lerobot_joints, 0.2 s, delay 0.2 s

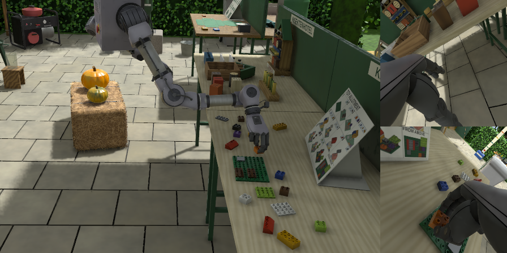R joints 19 27 72 -11 -87 82, 481 -590 60, 1 0 -100, 0 -100 0, 25, tips 15 27 124, 22 67 125, 5 67 125, -12 42 56, -28 39 52. L joints -39 59 111 24 -30 37, 344 484 25, 0 0 -100, -100 0 0, 96, tips 15 12 123, 26 -105 124, 5 -106 125, -16 -106 122, -40 -102 103. Torso joints 490. Base. Camera -286 -1948 819, 30 87 -40, 95 -31 4
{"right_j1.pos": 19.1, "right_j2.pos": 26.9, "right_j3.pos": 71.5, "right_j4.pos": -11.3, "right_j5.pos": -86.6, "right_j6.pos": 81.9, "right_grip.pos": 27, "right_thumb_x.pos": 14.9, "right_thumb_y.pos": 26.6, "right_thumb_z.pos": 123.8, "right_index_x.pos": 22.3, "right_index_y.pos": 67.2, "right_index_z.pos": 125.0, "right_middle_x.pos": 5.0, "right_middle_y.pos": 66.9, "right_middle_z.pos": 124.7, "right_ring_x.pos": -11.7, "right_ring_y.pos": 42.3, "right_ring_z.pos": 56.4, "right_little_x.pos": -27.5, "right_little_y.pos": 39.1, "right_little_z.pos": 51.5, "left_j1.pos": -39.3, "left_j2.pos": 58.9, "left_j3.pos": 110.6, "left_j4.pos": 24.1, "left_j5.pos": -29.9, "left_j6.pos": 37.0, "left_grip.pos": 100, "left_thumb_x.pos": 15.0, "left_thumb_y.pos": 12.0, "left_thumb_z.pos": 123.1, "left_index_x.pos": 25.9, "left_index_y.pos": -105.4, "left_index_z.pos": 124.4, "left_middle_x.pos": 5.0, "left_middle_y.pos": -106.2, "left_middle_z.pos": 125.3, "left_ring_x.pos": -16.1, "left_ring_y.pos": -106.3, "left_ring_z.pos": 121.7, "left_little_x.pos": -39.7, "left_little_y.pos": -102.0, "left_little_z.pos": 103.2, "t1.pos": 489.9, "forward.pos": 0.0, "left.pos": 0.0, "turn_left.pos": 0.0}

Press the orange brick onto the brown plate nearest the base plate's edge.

{"right_j1.pos": 7.2, "right_j2.pos": 38.0, "right_j3.pos": 79.7, "right_j4.pos": 1.0, "right_j5.pos": -92.3, "right_j6.pos": 94.8, "right_grip.pos": 11, "right_thumb_x.pos": 18.9, "right_thumb_y.pos": 59.4, "right_thumb_z.pos": 110.9, "right_index_x.pos": 21.3, "right_index_y.pos": 50.2, "right_index_z.pos": 119.8, "right_middle_x.pos": 5.0, "right_middle_y.pos": 51.4, "right_middle_z.pos": 118.3, "right_ring_x.pos": -11.6, "right_ring_y.pos": 42.4, "right_ring_z.pos": 56.0, "right_little_x.pos": -27.3, "right_little_y.pos": 39.3, "right_little_z.pos": 51.1, "left_j1.pos": -39.3, "left_j2.pos": 58.9, "left_j3.pos": 110.6, "left_j4.pos": 24.0, "left_j5.pos": -29.9, "left_j6.pos": 37.1, "left_grip.pos": 100, "left_thumb_x.pos": 15.0, "left_thumb_y.pos": 11.9, "left_thumb_z.pos": 123.1, "left_index_x.pos": 25.9, "left_index_y.pos": -105.4, "left_index_z.pos": 124.4, "left_middle_x.pos": 5.0, "left_middle_y.pos": -106.2, "left_middle_z.pos": 125.3, "left_ring_x.pos": -16.1, "left_ring_y.pos": -106.3, "left_ring_z.pos": 121.7, "left_little_x.pos": -39.7, "left_little_y.pos": -102.0, "left_little_z.pos": 103.2, "t1.pos": 489.9, "forward.pos": 0.0, "left.pos": 0.1, "turn_left.pos": 0.0}
